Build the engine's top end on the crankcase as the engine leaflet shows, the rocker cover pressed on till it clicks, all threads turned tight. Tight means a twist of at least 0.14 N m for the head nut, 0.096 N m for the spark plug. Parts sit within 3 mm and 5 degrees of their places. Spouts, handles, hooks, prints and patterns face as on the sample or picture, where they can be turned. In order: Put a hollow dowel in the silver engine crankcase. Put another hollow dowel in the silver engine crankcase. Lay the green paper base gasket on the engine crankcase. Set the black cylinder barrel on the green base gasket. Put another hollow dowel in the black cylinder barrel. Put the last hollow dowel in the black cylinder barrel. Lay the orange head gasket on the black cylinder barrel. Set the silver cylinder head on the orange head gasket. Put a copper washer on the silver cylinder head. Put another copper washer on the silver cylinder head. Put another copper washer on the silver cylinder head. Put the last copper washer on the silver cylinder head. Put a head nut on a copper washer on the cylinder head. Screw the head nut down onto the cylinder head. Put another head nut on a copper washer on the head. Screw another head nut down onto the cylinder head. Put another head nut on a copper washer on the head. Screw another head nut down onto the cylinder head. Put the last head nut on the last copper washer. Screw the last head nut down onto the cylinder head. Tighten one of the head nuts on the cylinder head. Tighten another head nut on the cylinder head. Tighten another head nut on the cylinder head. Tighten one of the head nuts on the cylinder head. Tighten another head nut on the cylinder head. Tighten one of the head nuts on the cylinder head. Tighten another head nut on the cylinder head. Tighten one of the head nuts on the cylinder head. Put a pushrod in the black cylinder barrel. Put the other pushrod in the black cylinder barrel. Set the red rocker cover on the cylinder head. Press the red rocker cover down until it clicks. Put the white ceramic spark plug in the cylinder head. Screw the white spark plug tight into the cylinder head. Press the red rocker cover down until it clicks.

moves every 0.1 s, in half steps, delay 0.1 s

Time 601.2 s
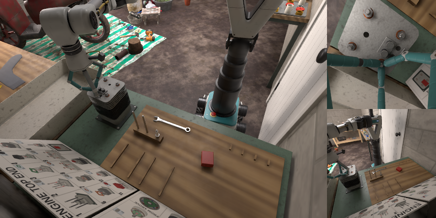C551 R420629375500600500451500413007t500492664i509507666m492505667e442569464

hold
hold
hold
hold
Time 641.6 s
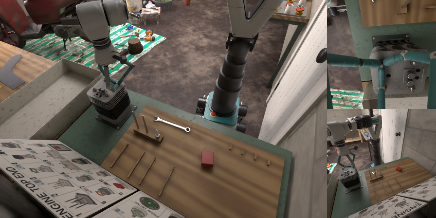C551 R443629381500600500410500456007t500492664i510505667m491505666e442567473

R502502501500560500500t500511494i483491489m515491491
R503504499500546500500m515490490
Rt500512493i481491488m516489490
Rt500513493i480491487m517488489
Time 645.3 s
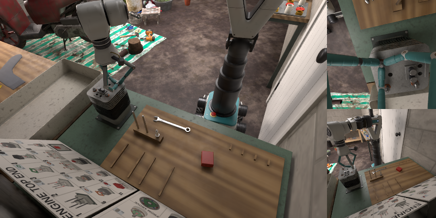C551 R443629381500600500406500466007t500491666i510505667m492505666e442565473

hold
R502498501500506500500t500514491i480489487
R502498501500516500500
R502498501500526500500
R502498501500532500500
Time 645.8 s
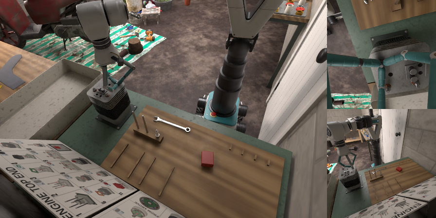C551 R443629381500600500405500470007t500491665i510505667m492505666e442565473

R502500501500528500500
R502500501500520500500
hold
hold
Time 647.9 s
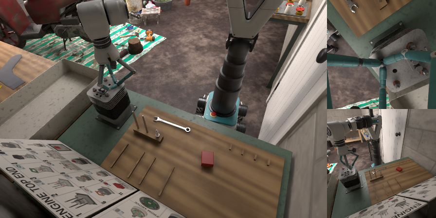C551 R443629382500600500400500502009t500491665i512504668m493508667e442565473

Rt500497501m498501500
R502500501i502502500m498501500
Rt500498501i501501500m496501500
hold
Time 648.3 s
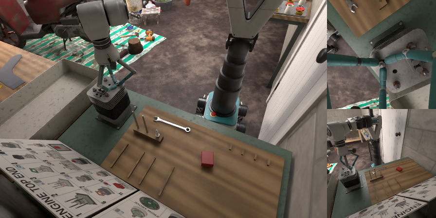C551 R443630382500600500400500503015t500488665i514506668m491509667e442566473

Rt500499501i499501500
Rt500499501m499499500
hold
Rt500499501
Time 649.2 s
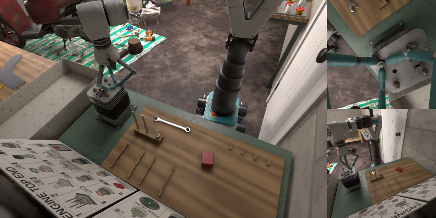C551 R443629382500600500400500503018t500485667i514507668m487509667e442565473

R537452443
R555476412500504500500
R567504393502506501500
R572522384502508501500
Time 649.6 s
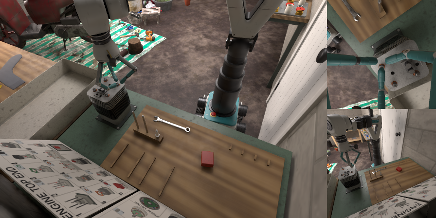C551 R447622374500600500400500504018t500485667i514507668m487508667e441568464

R573530387
R562526404499506502500
R549520428
R528510458
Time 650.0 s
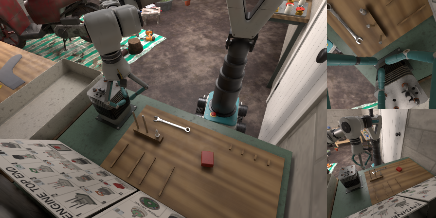C551 R458627356500600501400500507018t500485667i514507668m487508667e445575444

R515504481
hold
hold
hold
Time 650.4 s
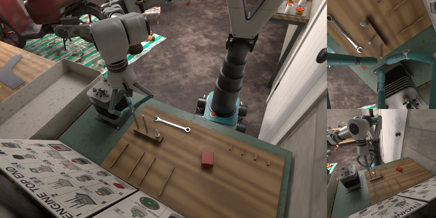C551 R461628350500600500400500508018t500485667i514507668m487508667e446577438

hold
R504510502
R503524499
R503540499
R503546499
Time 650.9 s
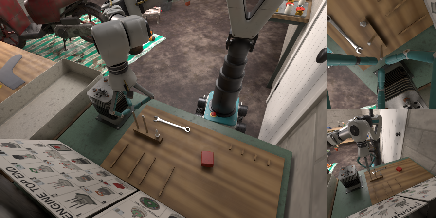C551 R461631350500600500400500508018t500485667i514507668m487508667e446578438

R504542502
R504532502
R502516501498500499500
hold
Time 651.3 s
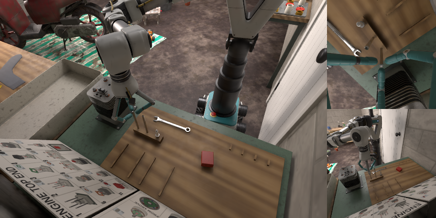C551 R461638350500600500400500508018t500485667i514507668m487508667e447580439

R502500501
Rt500503500i497499499m502499500
Rt500505500i495498499m504498500
hold
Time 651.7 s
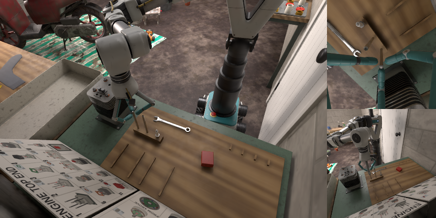C551 R461638350500600500400500508016t500486667i512507667m487507667e447581440

Rt500505500i496498500m504498500
Rt500505500i496498500m504498500
Rt500505500m504498500
Rt500501499i499499499m501499499
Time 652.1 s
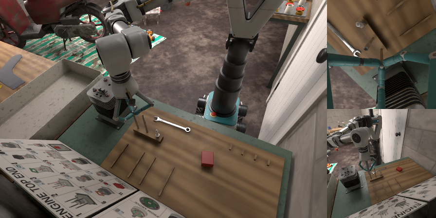C551 R461638350500600500400500508005t500492668i508505668m492505668e447581440

Rt500502497i496498497m504497497
Rt500503497i495497497
hold
Ri496498498
hold
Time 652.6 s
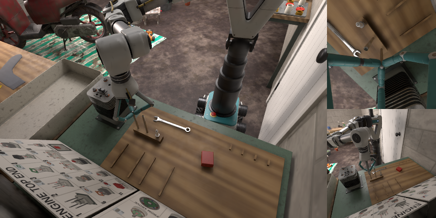C551 R461638350500600500400500508004t500492667i507504667m492504667e447581440

hold
R504488502
R504476502e498486499
R502454501
R501432503
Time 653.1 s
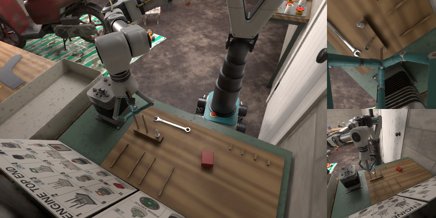C551 R461636350500600500400500508004t500492667i507504667m492505667e447580440

R495404504500502500500
R488382510500504500500e490440497
R469372520502508501500e485416510
R450372530502510501500e483406523
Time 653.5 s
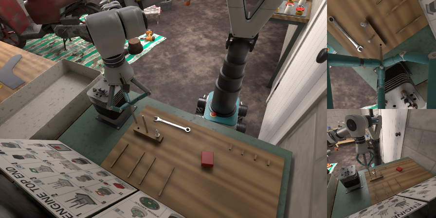C551 R460622350500600500400500509004t500492667i507504667m492504667e446575438

R434380540500514500500e485416533
R425386544500516500500e488428541
R421388547500518500500e491432538
R421390547500518500500e495436531
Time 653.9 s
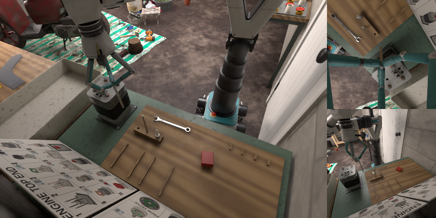C551 R449603356500600500401500517004t500492667i507504667m492504667e443560443

R415406550500518500500e496446534
R406430555500518500500e495458540
R405480556500518500500e495482545
R412524551502516501500e494502546
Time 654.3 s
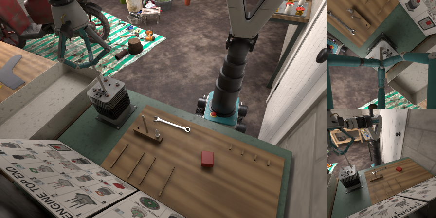C551 R434589364500600500404500527004t500492667i507504667m492505667e442551449

R438552537
R467554521
R488538510t500502499m505498497
hold
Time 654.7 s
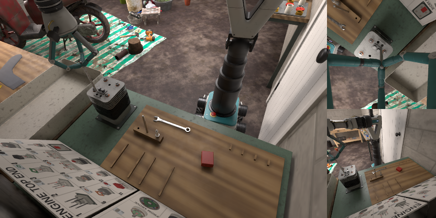C551 R424596370500600501405500532004t500492667i507504667m492505667e442552455

hold
hold
hold
hold
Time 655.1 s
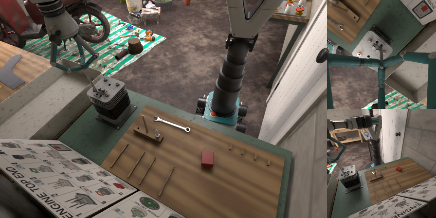C551 R424598370500600501405500533004t500492667i507504667m492505667e442552456

hold
R504496500
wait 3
R505498498
R505502494
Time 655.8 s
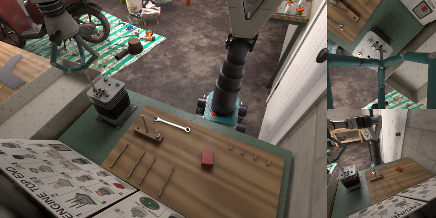C551 R424598370500600501405500533004t500492667i507504667m492505667e442552456

R506504492
R504506493
R505508496
R503508499
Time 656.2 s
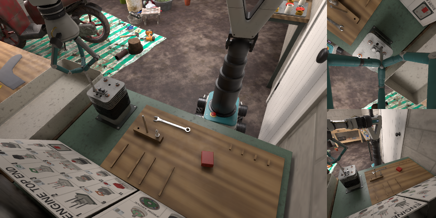C551 R424599369500600501405500533004t500492667i507504667m492505667e442553455

R502506501
hold
R504500502
hold
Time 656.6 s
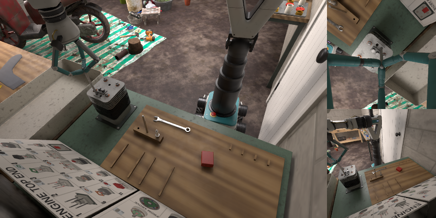C551 R424600369500600501405500533004t500492667i507504667m492505667e442553455

hold
R504496502t500503498i496498498
R504496502498500499500m503498499
Rt500503499
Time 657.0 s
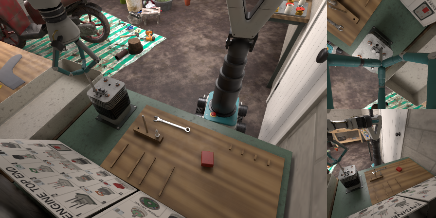C551 R424601369500600501405500533002t500493666i506504666m494504666e442553455

R504502502
R503516504
R503530504t500503499
R502542505t500503499i497498499m503498499
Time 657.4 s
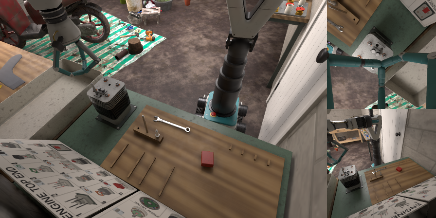C551 R424602369500600500405500533000t500494666i505503666m494504666e442553456

R502548505t500500501i499499501m501499501
R503550504t500503501i497498501m503498501
R503552504t500500501i500500501m500500501
R504552502t500503498i497498498m503498498
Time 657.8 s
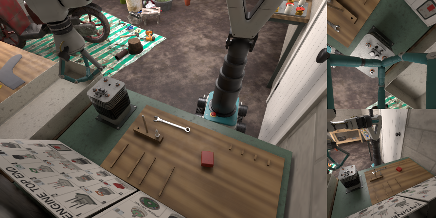C551 R424610369500600500405500533000t500495668i505503668m494503668e441556458

R504552502t500503498i496498498m504498498
R504542502i496498498
R504526502i496498498
hold
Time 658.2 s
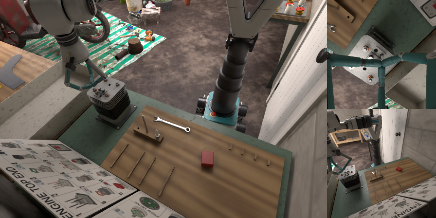C551 R424618369501600500405500533000t500495667i505503668m495504668e441558459

hold
hold
R517500493i497498498m503498498
R537502485500498500500t500498500i500500499m499500499
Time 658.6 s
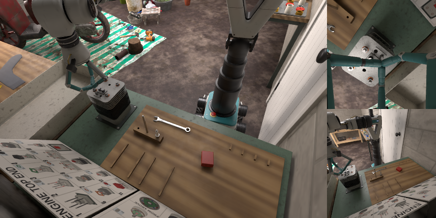C551 R424619369500600500405500533000t500495667i505503668m495504668e441558460

R569508468t500492500i505503500m494503500
R594514454500496500500t500490500i508505500m492504500
R613520444500494500500i507504500
R622522440
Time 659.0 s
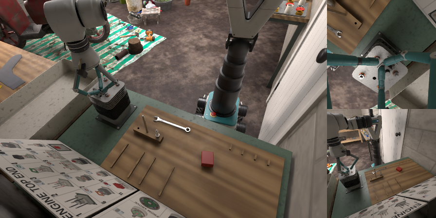C551 R435621364500600500405500531014t500486668i511507668m488507668e441559456

R626522440500494500500e509508439
R626522440500494500500e512506434
R625522439
R619520440500494500500
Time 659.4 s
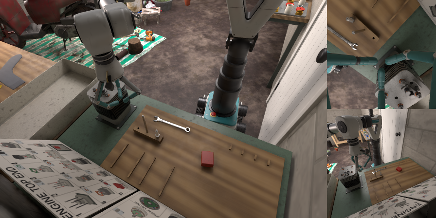C551 R454625354500600500404500528018t500484668i513508668m487508668e443560446

R599518453
R575512465
R546506481
hold
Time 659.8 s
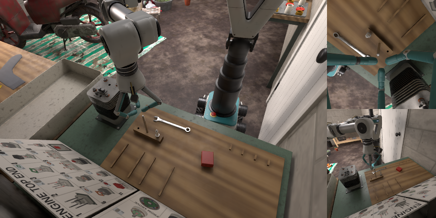C551 R469628346500600501403500526018t500484668i513508668m487508668e446562435

hold
hold
hold
R502510501
R503524499
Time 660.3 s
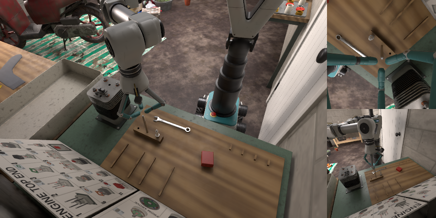C551 R471629345500600500403500526018t500484668i513508668m487508668e446563433

R501540498
R503546499497498501500
R503542499
R504532502
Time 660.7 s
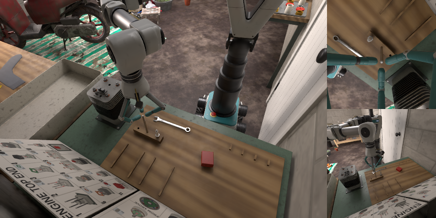C551 R471634344500600500403500526018t500484668i513508668m487508668e446565433

R502516501
hold
hold
Rt500503500i498499500m503499500
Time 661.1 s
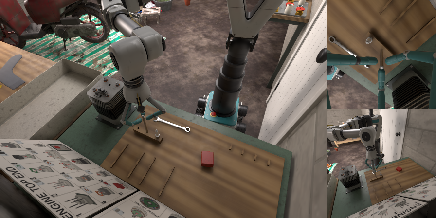C551 R471639344500600499403500525018t500484668i513508668m487508668e446567434

Rt500505500i496498500m505498500
R504498502t500505500m505497500
Rt500505500i496497500m504497500
Rt500505500i496497500m504497500
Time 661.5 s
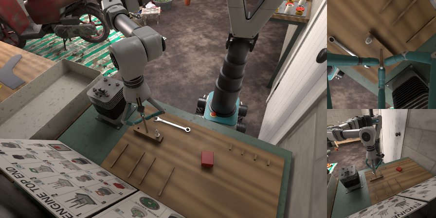C551 R471639344500600499403500525010t500489668i510506667m491506668e446567434

Rt500505500i496497500m505497500
Rt500501498i498499498m502499498
Rt500503497i495497496m505497496
hold
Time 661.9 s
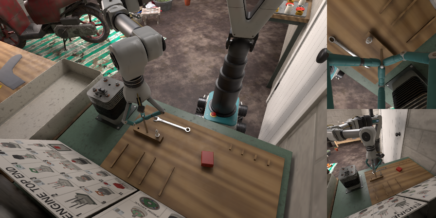C551 R471639345500600499403500525005t500491668i508505668m493504668e446567434

Ri496498497m504498497
Ri496498498
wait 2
R502488501
R502476501e499484497
R502454501
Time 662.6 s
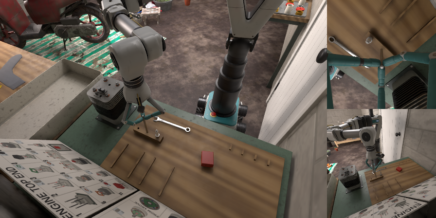C551 R471639345500600499403500525004t500492667i508505667m493504667e446567434

R498430504
R485404512500494500500
R467386521500488500500
R447382533502482501500
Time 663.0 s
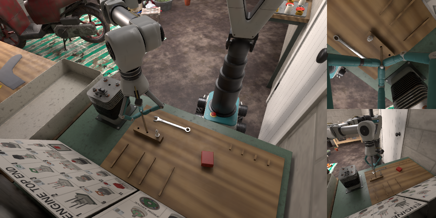C551 R470629345500600499403500524004t500492667i508505667m493504667e446562434

R431384541502476501500
R422388545502474501500
R420388546500472500500
R418388545500472500500
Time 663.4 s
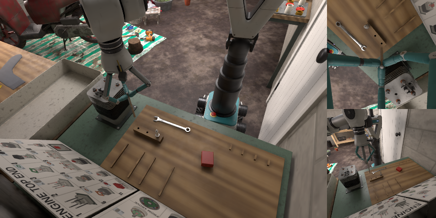C551 R460611351500600499401500513004t500492667i508505667m493504667e444556440

R417392547500472500500e495464531
R410406552502472501500
R401428556502470501500
R398474557502472501500
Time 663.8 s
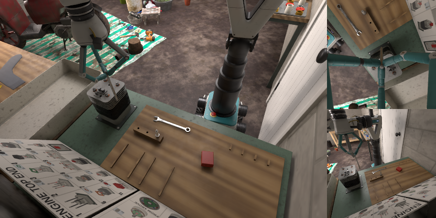C551 R446594358500600499400500497004t500492667i508505667m493504667e443551446

R404516554500474500500
R432544539
R461548523499490502500
R485534510
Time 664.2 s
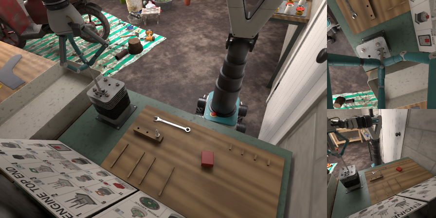C551 R430594366501600499402501483004t500492667i508505667m493504667e442552453

R498518504501498503500
hold
hold
hold
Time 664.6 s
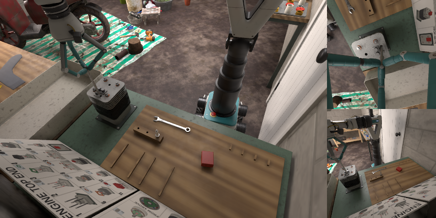C551 R428598368500600500402500481004t500492667i508505667m493504667e442554455

R507500499
R508502497
R509506496
R508508497
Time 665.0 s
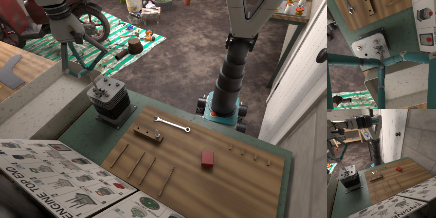C551 R428599367500600500402500481004t500492667i508505667m493504667e442554455

R507510499
R504508500
R504506502
hold
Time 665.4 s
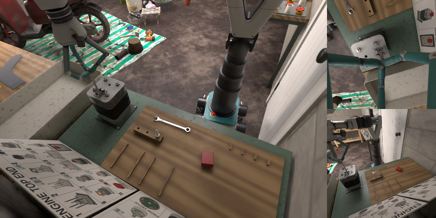C551 R429601367500600500402500481004t500492667i508505667m493504667e442554455

hold
hold
R502508501
R501518503
R501530503
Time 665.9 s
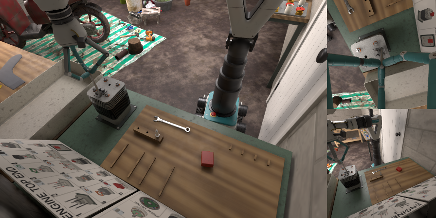C551 R429602367500600500402500481004t500492667i508505667m493504667e442555455

R501534503
R501538503
R504538502
R504538502t500503499i496498498m504498499
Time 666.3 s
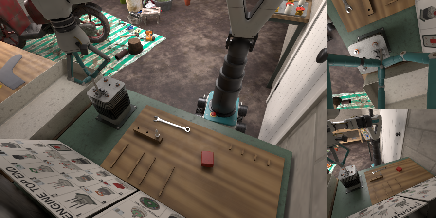C551 R428607367500600500402500481002t500493666i507504667m494503666e441556456

R504538502
R504538502m504498498
R504538502i495497498m505498498
R504538502
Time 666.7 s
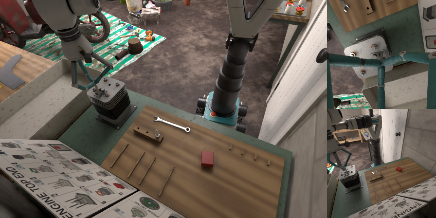C551 R428614367500600500402500481002t500494667i508504667m494503667e441558457

R502538501
R502538501e500506504
R502538501e500506504
R504532502e500506504
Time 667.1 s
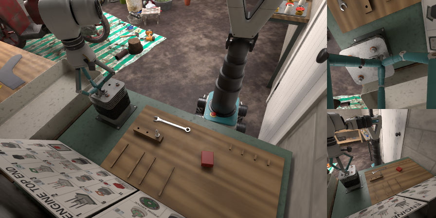C551 R428621367500600500402500481002t500494667i508504668m494503667e441560458

R504526502e500504504
R504516502
Rt500503499i495498498m504497498
Rt500503499
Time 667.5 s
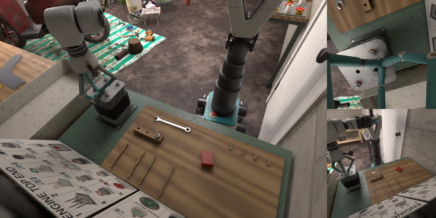C551 R428626367500600500402500481000t500495666i506502667m496502666e441560459

Ri496498498
Rt500503499i496498498m504498498
hold
hold
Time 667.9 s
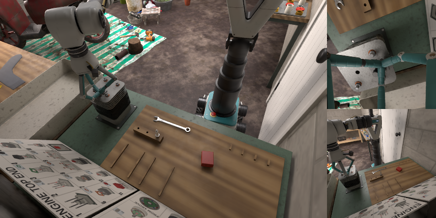C551 R428626367500600500402500481000t500496666i504502667m496502667e441560459

hold
Rt500502499i498498498m503499499
Rt500496499i502501499m498502499
Rt500491500i506504500m493505500
